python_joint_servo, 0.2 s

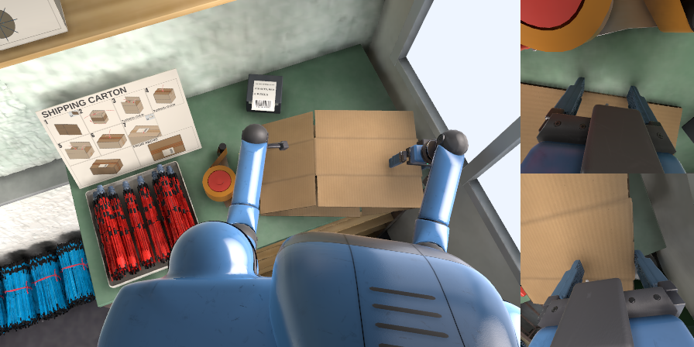R joints 2 29 73 15 -97 -15, 625 -177 119, 9 25 -96, 28 -94 -21, 94. L joints 9 16 75 0 -91 97, 529 283 14, 0 0 -100, 96 26 0, 80. Torso joints 723. Base. Camera -25 109 1416, 35 10 -93, 28 -96 0
right.servo_j([0.032, 0.500, 1.275, 0.254, -1.684, -0.267])
right.gripper.move(0.094)
left.servo_j([0.149, 0.281, 1.306, 0.002, -1.588, 1.688])
left.gripper.move(0.080)
torso.move(0.723)
base.move(0.000, 0.000, 0.000)

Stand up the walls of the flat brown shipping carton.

right.servo_j([0.028, 0.464, 1.412, 0.309, -1.734, -0.248])
left.servo_j([0.172, 0.275, 1.311, 0.116, -1.574, 1.666])
